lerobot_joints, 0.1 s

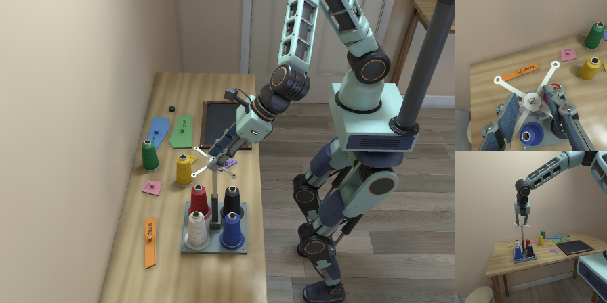R joints -5 32 61 106 106 -60 99, 481 358 293, 59 0 -81, 0 -100 0, 42. Torso joints 392. Base. Camera 446 1174 1057, 1 -74 -67, -100 -1 1
{"j1.pos": -4.6, "j2.pos": 32.4, "j3.pos": 61.3, "j4.pos": 106.0, "j5.pos": 105.9, "j6.pos": -60.4, "j7.pos": 99.4, "grip.pos": 31, "t1.pos": 391.8, "forward.pos": 0.0, "left.pos": 0.0, "turn_left.pos": 0.0}

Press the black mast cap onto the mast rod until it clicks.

{"j1.pos": -2.8, "j2.pos": 30.0, "j3.pos": 63.2, "j4.pos": 105.2, "j5.pos": 109.0, "j6.pos": -61.1, "j7.pos": 96.5, "grip.pos": 31, "t1.pos": 391.8, "forward.pos": 0.0, "left.pos": 0.0, "turn_left.pos": 0.0}
